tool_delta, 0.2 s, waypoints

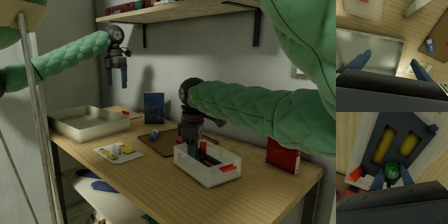R 74 332 696, 0 100 0, -28 0 -96, 41. L -230 152 1089, 0 100 0, 68 0 -74, 110. Camera 1097, 0 25 97, 100 1 0

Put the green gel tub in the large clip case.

R500500500500500500511 L500500500500500500500
